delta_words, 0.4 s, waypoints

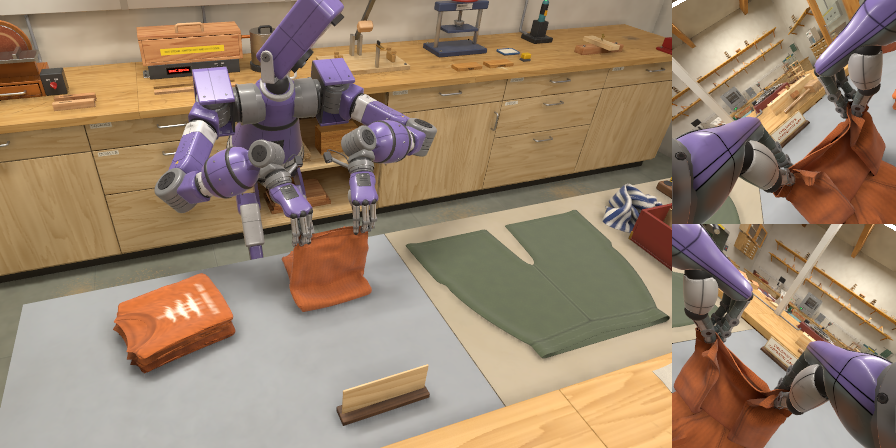R -59 732 953, 14 97 -21, 52 -26 -81, 0, tips 15 39 125, 22 53 126, 4 51 126, -12 47 122. L 74 733 1001, 3 97 -26, -11 26 96, 0, tips 16 -38 125, 22 -52 126, 3 -47 125, -13 -47 122. Base. Camera 1721, 1 58 81, 100 -2 0

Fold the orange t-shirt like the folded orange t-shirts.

R right 2 up 1 near 4t506545473i496470484m500486492r500500500 L right 2 up 1 near 4t506455472i496530484m502513492r500500500 B500500500
